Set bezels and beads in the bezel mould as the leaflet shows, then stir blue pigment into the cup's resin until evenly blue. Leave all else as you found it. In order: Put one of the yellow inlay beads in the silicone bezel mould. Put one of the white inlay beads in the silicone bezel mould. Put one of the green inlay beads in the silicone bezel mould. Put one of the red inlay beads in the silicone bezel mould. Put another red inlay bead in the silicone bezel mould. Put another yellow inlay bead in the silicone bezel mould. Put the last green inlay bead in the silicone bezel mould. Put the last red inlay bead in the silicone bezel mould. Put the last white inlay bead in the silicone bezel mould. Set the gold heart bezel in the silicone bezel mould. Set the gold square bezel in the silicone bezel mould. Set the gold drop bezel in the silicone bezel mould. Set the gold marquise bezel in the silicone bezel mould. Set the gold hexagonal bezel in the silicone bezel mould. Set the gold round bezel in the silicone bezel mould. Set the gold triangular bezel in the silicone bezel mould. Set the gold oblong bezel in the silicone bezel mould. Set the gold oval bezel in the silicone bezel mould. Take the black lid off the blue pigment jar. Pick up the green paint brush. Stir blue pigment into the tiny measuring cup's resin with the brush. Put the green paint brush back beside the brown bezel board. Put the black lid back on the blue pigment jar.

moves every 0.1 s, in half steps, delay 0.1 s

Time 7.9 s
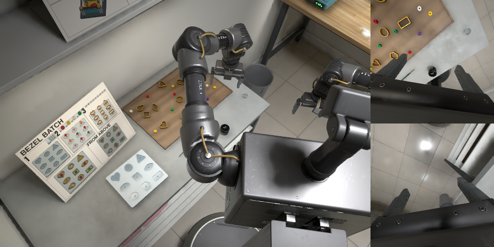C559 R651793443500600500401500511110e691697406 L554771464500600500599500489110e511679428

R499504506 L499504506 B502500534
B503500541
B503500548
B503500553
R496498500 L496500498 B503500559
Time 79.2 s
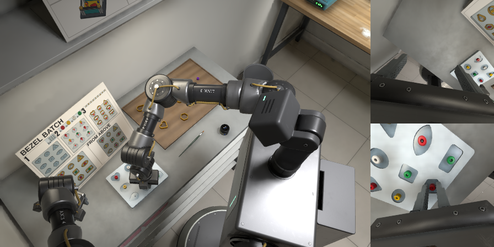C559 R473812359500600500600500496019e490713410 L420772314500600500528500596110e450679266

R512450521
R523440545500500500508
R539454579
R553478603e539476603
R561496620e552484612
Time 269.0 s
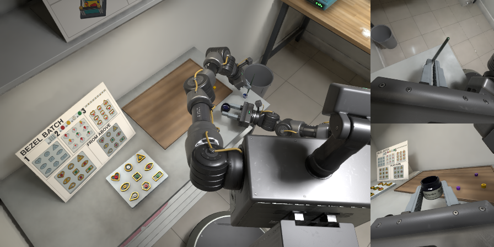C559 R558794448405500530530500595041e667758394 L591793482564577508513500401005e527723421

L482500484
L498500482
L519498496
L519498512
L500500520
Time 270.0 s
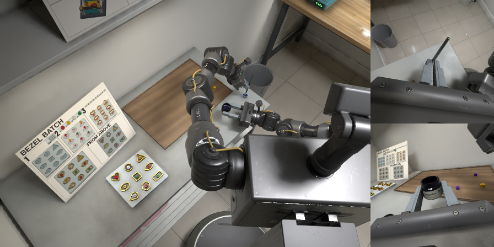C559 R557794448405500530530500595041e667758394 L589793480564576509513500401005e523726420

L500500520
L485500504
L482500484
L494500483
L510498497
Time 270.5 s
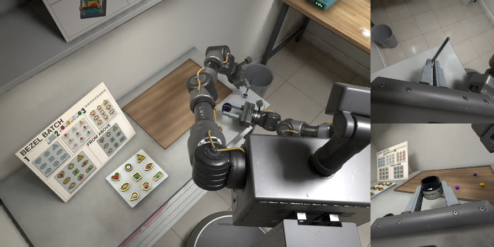C559 R558794448405500530530500595041e667758394 L589794481563577509513500401005e522726420

L518498504
L514500504
hold
hold
hold
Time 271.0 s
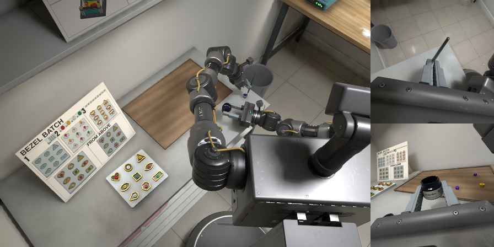C559 R558794448405500530530500595041e667758394 L592794481564577508513500401005e525725420

hold
hold
hold
hold
hold
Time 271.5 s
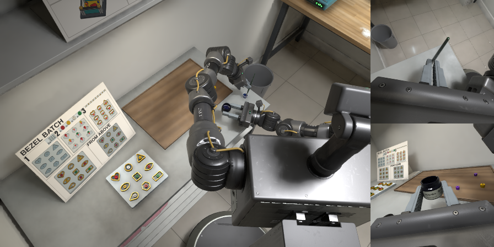C559 R558794448405500530530500595041e667758394 L591793481564577508513500401005e525725420

hold
hold
hold
hold
hold
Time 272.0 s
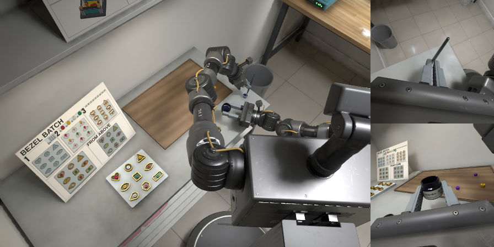C559 R558794448405500530530500595041e667758394 L591793481564577508513500401005e525725420

hold
hold
L497500508
L491500511
L488498501
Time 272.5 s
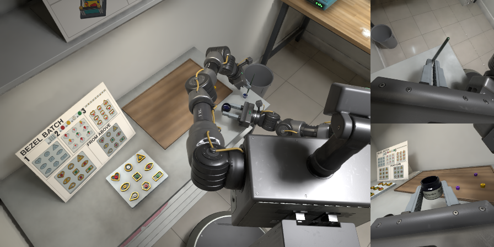C559 R558794448405500530530500595041e667758394 L591793482564577508513500401005e527724421

L490500483
L504500484
L519498496
L513500513
L496500520
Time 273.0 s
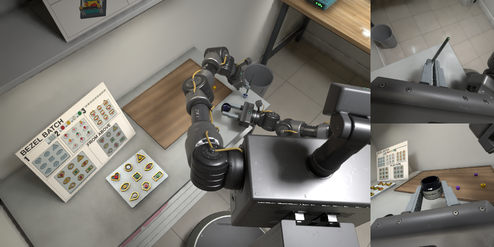C559 R558794448405500530530500595041e667758394 L591793481564576508513500401005e526725420

L485500504
L486500482e461530490
L500500482
L517496496
L515498514
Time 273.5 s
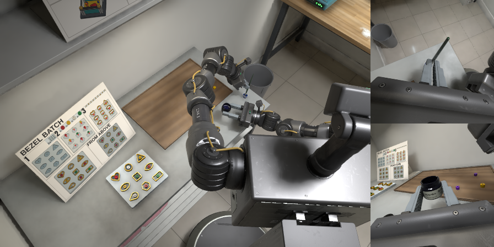C559 R557794448405500530530500595041e667758394 L590793480564577509513500401005e524727420

L500500520
L485502504
L484498484
L498500482
L517498496
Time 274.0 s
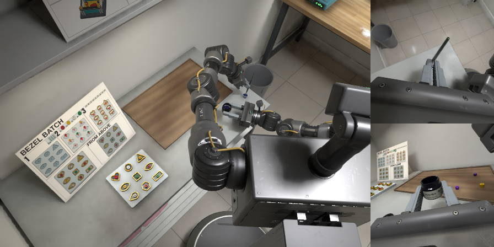C559 R558794448405500530530500595041e667758394 L589793481563577509513500401005e523727419

L517500512
L500500520
L484500502
L484498484
L498500482
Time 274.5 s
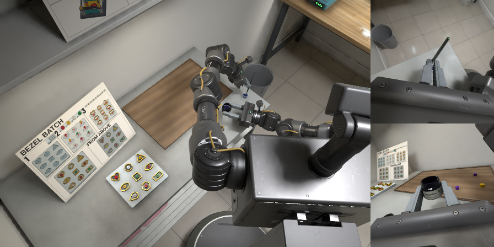C559 R559794448405500530530500595041e667758394 L590794482563577508513500401005e525726420

L517498496
L517498512
L500500520
L485500504
L484500484e461532486
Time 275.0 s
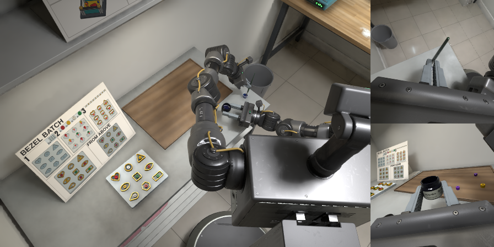C559 R559794448405500530530500595041e667758394 L591793483564577508513500401005e528724421

L498500482e475534485
L517498496e514506498
L517498512e541474509
L500500520
L486500502
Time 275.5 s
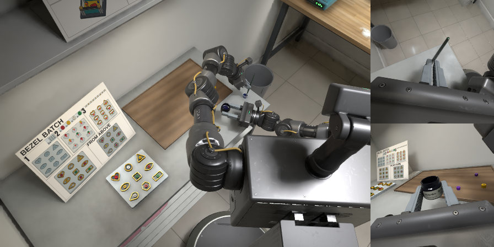C559 R558794448405500530530500595041e667758394 L591793482564577508513500401005e530724420

L484500484
L498500484
L516496498
L517500512
L500500518
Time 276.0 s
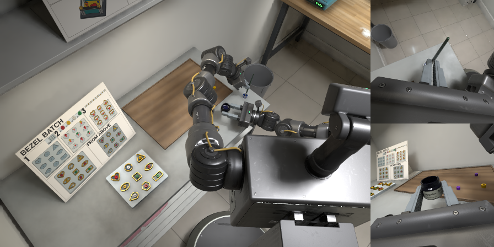C559 R557794448405500530530500595041e667758394 L591793481564576508513500401005e528726420

L483500504
L482500484
L498500482
L519498496
L517500512
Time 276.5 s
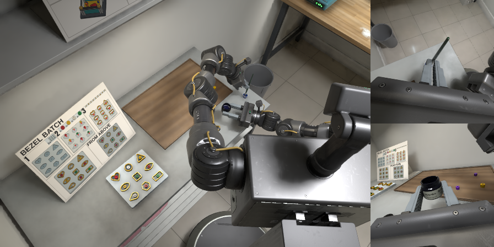C559 R557794448405500530530500595041e667758394 L590793480564576508513500401005e526728419

L500500520
L483500504
L484498484
L498500482
L517498496
